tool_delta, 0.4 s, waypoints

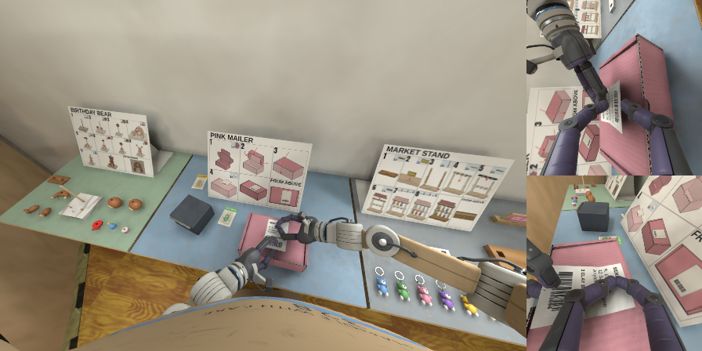R 56 595 268, -75 55 37, 45 0 89, 0, tips 0 -4 145, 0 7 146. L 32 576 188, 61 51 60, -13 81 -57, 15, tips 0 16 146, 0 -16 147. Base. Camera 693, 0 76 64, 100 0 0

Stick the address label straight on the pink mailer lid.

R491500503500498500500t500511495i500485493 L503503495500500500499t500499499i500500500
